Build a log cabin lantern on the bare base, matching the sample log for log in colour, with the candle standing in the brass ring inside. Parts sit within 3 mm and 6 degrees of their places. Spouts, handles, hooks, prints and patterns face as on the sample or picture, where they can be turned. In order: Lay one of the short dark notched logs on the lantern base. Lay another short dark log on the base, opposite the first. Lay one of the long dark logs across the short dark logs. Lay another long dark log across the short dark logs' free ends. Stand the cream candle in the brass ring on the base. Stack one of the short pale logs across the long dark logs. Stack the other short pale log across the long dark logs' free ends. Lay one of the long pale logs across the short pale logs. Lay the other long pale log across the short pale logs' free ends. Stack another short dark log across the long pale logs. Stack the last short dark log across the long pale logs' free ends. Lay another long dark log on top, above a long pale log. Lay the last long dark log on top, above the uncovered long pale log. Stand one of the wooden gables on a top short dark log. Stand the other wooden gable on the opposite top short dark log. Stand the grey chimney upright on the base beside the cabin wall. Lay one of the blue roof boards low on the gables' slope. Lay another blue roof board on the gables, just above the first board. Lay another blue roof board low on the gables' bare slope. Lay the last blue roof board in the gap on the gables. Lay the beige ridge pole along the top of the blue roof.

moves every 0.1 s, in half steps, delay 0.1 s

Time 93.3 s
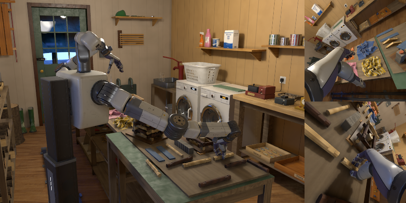C513 R597660611520597510456500590015t515530625i524561626m506561626r490540566l478539559e528599556 L432558751500600500424500436096t515512623i521394624m504394625r487393622l472396602e344555732

Rt501513496i499495498m500495497r500500497l501500497
Rt501516495i499493498m500493497
R500492500t501514495r500500497
R500478500t501515496i499492498m499492497r500500497l501500497
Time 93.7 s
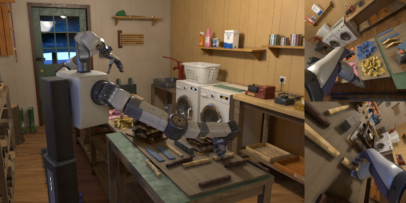C513 R597660610520597510456500590013t515532624i524560625m507560625r490540564l479539557e528599556 L432558751500600500424500436096t515512623i521394624m504394625r487393622l472396602e344555732

R495460509t501514496
R484446527r500500497e503484476
R472442548r500500497l500500498
R463444565
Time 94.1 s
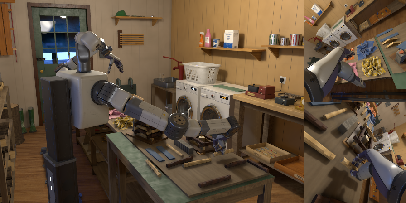C513 R596653613520597510456500590013t515532624i524560626m506560625r490540561l479539555e528598553 L432558751500600500424500436096t515512623i521394624m504394625r487393622l472396602e344555732

R456452577
R454458583500502500500t501515495r500501498l500501498
R455468579
R458476576
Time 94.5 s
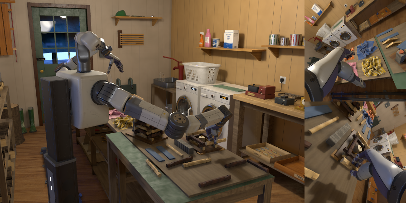C513 R587643627520597509456500590013t515532624i524560626m506560625r491540558l479539553e528597553 L432558751500600500424500436096t515512623i521394624m504394625r487393622l472396602e344555732

R467492559r499501499l500501499
R480510534
R492516514502502501500
R497512503r500502499l500501500
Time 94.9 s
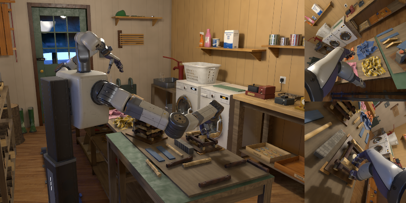C513 R581641640520597509457500590013t515532624i524560626m506560626r490541556l478541551e528598557 L432558751500600500424500436096t515512623i521394624m504394625r487393622l472396602e344555732

R500504500
R500502500
hold
hold
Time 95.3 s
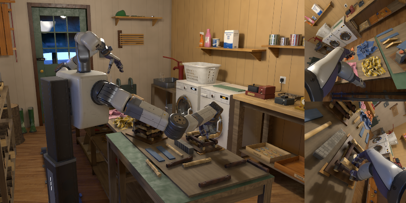C513 R580642640520597510458500591013t515532624i524560626m506560626r490543556l478542551e528599557 L432558751500600500424500436096t515512623i521394624m504394625r487393622l472396602e344555732

hold
hold
R501508498503498503500
R501514498507498506500
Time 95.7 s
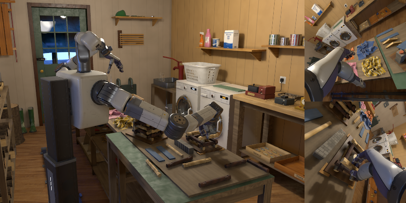C513 R580642640520597510457499590013t515532624i524560626m506560626r490543556l478542551e528599557 L432558751500600500424500436096t515512623i521394624m504394625r487393622l472396602e344555732

R500518500
R500516500501500502500
R500510500
R500504500
